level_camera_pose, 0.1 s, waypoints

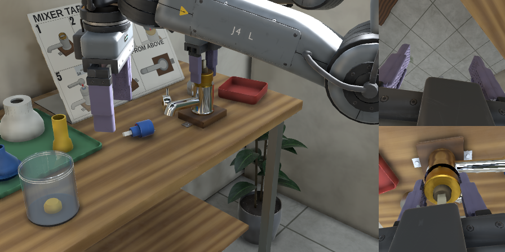R 36 478 1154, 1 100 0, -63 0 -78, 53. L -113 319 644, 0 100 0, 12 0 99, 94. Base. Camera 1453, 0 48 88, 100 0 0
R509619539501600500437500422053 L472580411500600500512500599094 B500500500

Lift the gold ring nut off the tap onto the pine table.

R509619539501600500441500419043
